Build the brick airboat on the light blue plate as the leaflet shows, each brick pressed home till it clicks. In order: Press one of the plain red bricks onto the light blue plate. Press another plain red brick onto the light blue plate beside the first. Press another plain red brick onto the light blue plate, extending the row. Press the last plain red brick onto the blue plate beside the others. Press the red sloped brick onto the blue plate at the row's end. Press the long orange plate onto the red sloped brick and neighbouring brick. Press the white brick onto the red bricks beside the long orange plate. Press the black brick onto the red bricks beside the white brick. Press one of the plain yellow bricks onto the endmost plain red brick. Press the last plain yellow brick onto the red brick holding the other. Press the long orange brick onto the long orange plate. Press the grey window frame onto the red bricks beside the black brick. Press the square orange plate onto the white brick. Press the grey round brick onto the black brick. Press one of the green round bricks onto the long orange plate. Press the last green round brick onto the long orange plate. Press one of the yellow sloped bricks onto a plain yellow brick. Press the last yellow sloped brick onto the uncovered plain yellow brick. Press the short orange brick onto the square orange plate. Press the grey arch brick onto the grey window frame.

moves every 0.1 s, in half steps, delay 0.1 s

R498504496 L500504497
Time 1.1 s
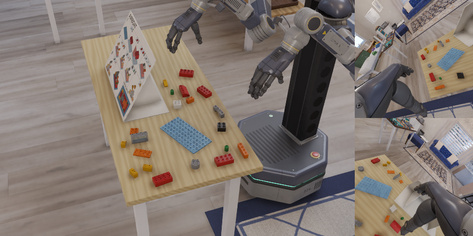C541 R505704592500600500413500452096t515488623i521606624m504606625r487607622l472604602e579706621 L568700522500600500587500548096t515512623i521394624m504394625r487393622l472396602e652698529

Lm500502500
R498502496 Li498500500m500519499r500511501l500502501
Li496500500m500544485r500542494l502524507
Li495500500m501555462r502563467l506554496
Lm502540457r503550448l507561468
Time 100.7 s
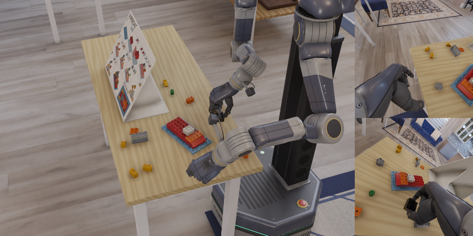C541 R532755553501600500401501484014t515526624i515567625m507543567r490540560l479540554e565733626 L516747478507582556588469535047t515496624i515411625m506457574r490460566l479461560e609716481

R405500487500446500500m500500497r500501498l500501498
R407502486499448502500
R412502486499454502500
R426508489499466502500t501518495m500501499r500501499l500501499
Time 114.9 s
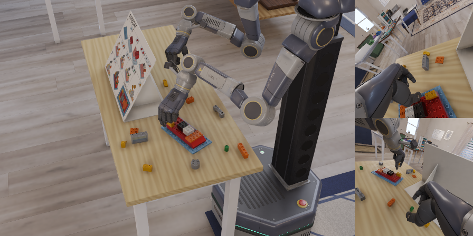C541 R499748617515592465433483428023t515520624i515574625m506544574r490540566l479539559e578732634 L486756539499600500565501576016t515475624i515431625m507457572r490459564l478460557e563716501

L463502402501464498500r500500502
L459502404501462498500m500499502r500500501
L459502404500462500500
L462504406500464500500
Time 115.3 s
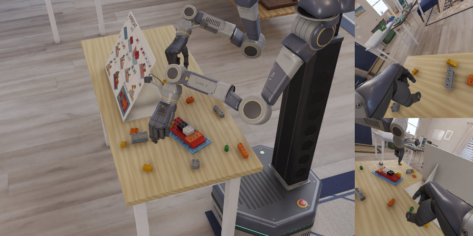C541 R499748617515592465433483428023t515520624i515574625m506544574r490540566l479539559e578732634 L477756519500600500541500591016t515475624i515431625m506456574r490460566l479461559e559712500

L464510412500468500500
L469516424498474499500e446458519
L481526446498482499500
L491532470499490502500
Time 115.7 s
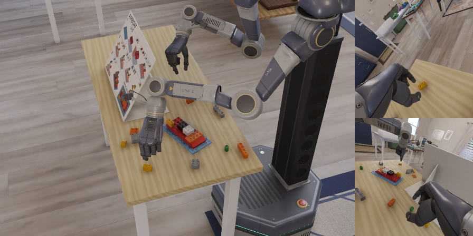C541 R499748617515592465432483428023t515520624i515574625m506544574r490540566l479539559e578732634 L470760503501600500522500598016t515475624i515431625m507456574r490460566l479461559e553707500

L500524488499496502500
hold
hold
hold
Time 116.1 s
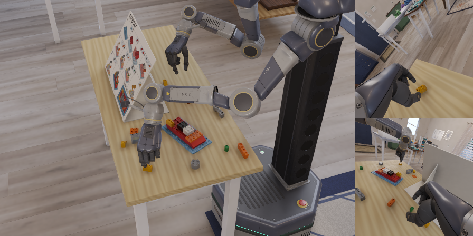C541 R499748617515592465433483428023t515520624i515574625m506544574r490540566l479539559e578732634 L469762501500600500520500598016t515475624i515431625m507456574r490460566l479461559e552707501

L504502497
hold
L504502500
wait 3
L504518497
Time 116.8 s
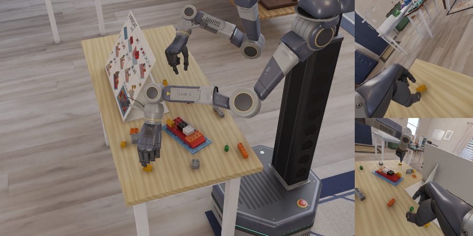C541 R499748617515592465433483428023t515520624i515574625m506544574r490540566l479539559e578732634 L469762502500600500520500598016t515475624i515431625m507456574r490460566l479461559e552707501

L504534497
L504536497
L504530497
L504518497
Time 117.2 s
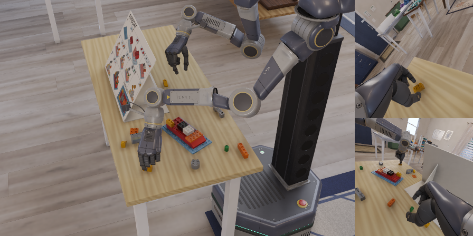C541 R499748617515592465433483428023t515520624i515574625m506544574r490540566l479539559e578732634 L469768502500600500520500598016t515475624i515431625m507456574r490460566l479461559e552708503

hold
hold
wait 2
Lt500496500i500505500
hold
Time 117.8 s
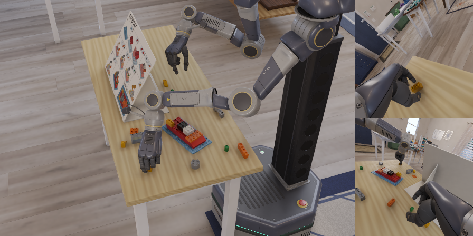C541 R499748617515592465433483428023t515520624i515574625m506544574r490540566l479539559e578732634 L469770502500600500520500598015t515474624i515432625m507456574r490460566l479461559e552708503

Lt500496500i500505500
Lt500496500i500505500
Li500505500
Lt500497500i501506500
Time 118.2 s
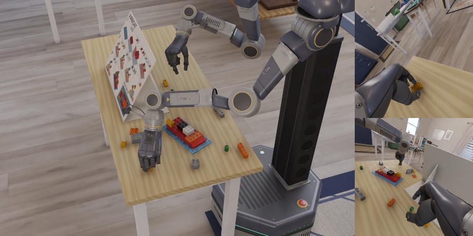C541 R499748617515592465433483428023t515520624i515574625m506544574r490540566l479539559e578732634 L469770502500600500520500598007t515469624i515439626m507456574r490460566l479461559e552708503

Lt500496500i501505500
Lt500498500i500503499
Lt501491497i501510496m500500498r500500498l500500499
Lt502484494i503516493m500500497r500500497l501500497
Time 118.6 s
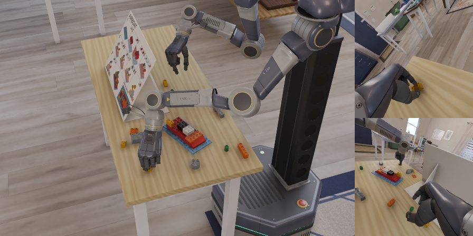C541 R499748617515592465433483428023t515520624i515574625m506544574r490540566l479539559e578732634 L469770502500600500520500598005t515468625i516441625m507456574r490460566l479461559e552708503

L504492497t502482493i503517493m500500497
L504470497t502482494m500500497r500500497l501499497
L510448508500502500500m500500497r500500497
L520434522500508500500i503517494m500500497l500500498
